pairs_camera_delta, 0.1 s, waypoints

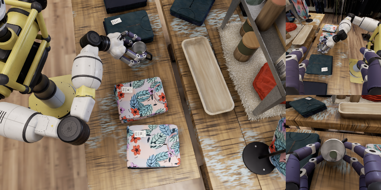R -28 -278 1459, 73 1 69, 32 88 -35, 88, tips 29 -62 234, 29 52 234, -29 52 234, -29 -52 234. L -281 -644 1208, 24 93 29, -96 27 -10, 202, tips 29 117 235, 29 -117 234, -29 -117 234, -29 117 234. Camera 1287, -2 -37 -93

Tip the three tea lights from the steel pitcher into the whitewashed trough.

R: position x=+0 y=+1 z=+0 grip=-5 thumb thumb_x=+0 thumb_y=+2 thumb_z=+0 index index_x=+0 index_y=-3 index_z=+0 middle middle_x=+0 middle_y=-3 middle_z=+0 ring ring_x=+0 ring_y=+3 ring_z=+0
